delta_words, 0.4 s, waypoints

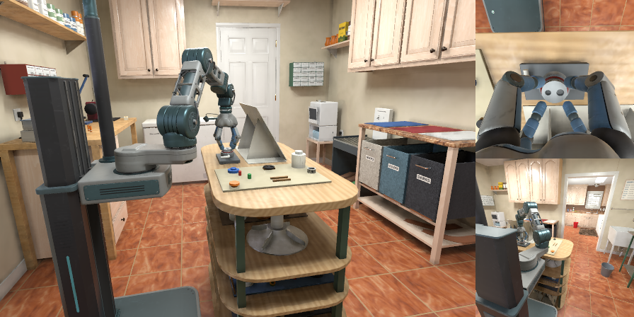R -60 280 1372, 0 100 0, 58 0 81, 55, tips 0 -37 157, 37 0 157, 0 37 157, -37 0 157. Base. Camera 356, -1 25 97, 100 2 0

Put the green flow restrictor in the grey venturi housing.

R down 15 near 1 open 2t500500500i501500500m500501500r499500500
